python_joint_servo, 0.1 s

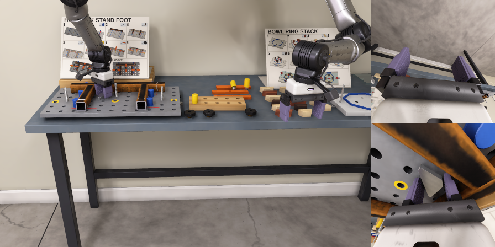R joints -21 72 -101 87 -64 -35 27, -189 -523 50, 0 0 -100, -81 -59 0, 47. L joints 35 17 -61 94 38 -97 59, 446 50 179, 0 0 -100, 0 -100 0, 94. Torso joints 613. Base. Camera 1278 -462 593, -88 18 -44, 20 98 0
right.servo_j([-0.370, 1.251, -1.758, 1.527, -1.113, -0.616, 0.469])
right.gripper.move(0.047)
left.servo_j([0.607, 0.300, -1.063, 1.633, 0.670, -1.686, 1.030])
left.gripper.move(0.094)
torso.move(0.613)
base.move(0.000, 0.000, 0.000)

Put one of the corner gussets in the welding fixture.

right.servo_j([-0.374, 1.287, -1.759, 1.584, -1.096, -0.631, 0.439])
